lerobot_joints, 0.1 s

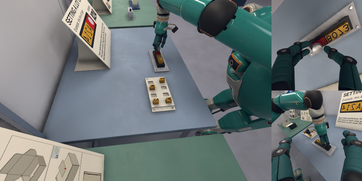R joints 45 53 32 124 -72 78 -93, 454 -217 230, 41 88 -23, 85 -46 -23, 126, tips 0 -75 146, 12 74 147, -12 74 147. L joints 138 22 -98 64 -61 80 133, 527 -102 67, -1 -1 -100, 38 92 -2, 36, tips 0 27 145, 12 -26 147, -12 -26 147. Torso joints 380. Base. Camera 545 587 495, 10 -63 -77, -99 -16 0
{"right_j1.pos": 45.1, "right_j2.pos": 53.3, "right_j3.pos": 31.9, "right_j4.pos": 123.5, "right_j5.pos": -72.4, "right_j6.pos": 77.7, "right_j7.pos": -92.7, "right_grip.pos": 100, "right_thumb_x.pos": 0.0, "right_thumb_y.pos": -74.9, "right_thumb_z.pos": 145.6, "right_index_x.pos": 11.5, "right_index_y.pos": 73.6, "right_index_z.pos": 146.7, "right_middle_x.pos": -11.5, "right_middle_y.pos": 73.6, "right_middle_z.pos": 146.7, "left_j1.pos": 138.2, "left_j2.pos": 22.1, "left_j3.pos": -97.5, "left_j4.pos": 63.9, "left_j5.pos": -60.5, "left_j6.pos": 80.4, "left_j7.pos": 133.2, "left_grip.pos": 28, "left_thumb_x.pos": 0.0, "left_thumb_y.pos": 26.9, "left_thumb_z.pos": 145.0, "left_index_x.pos": 11.5, "left_index_y.pos": -26.1, "left_index_z.pos": 146.6, "left_middle_x.pos": -11.5, "left_middle_y.pos": -25.8, "left_middle_z.pos": 146.5, "t1.pos": 379.7, "forward.pos": 0.0, "left.pos": 0.0, "turn_left.pos": 0.0}

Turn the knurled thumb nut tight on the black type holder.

{"right_j1.pos": 45.1, "right_j2.pos": 53.3, "right_j3.pos": 31.9, "right_j4.pos": 123.5, "right_j5.pos": -72.4, "right_j6.pos": 77.7, "right_j7.pos": -92.7, "right_grip.pos": 100, "right_thumb_x.pos": 0.0, "right_thumb_y.pos": -74.9, "right_thumb_z.pos": 145.6, "right_index_x.pos": 11.5, "right_index_y.pos": 73.6, "right_index_z.pos": 146.8, "right_middle_x.pos": -11.5, "right_middle_y.pos": 73.6, "right_middle_z.pos": 146.8, "left_j1.pos": 139.2, "left_j2.pos": 22.1, "left_j3.pos": -99.2, "left_j4.pos": 64.2, "left_j5.pos": -59.1, "left_j6.pos": 79.3, "left_j7.pos": 147.9, "left_grip.pos": 29, "left_thumb_x.pos": 0.0, "left_thumb_y.pos": 27.2, "left_thumb_z.pos": 145.1, "left_index_x.pos": 11.5, "left_index_y.pos": -26.4, "left_index_z.pos": 146.7, "left_middle_x.pos": -11.5, "left_middle_y.pos": -26.4, "left_middle_z.pos": 146.7, "t1.pos": 379.7, "forward.pos": -0.3, "left.pos": 0.2, "turn_left.pos": 0.0}
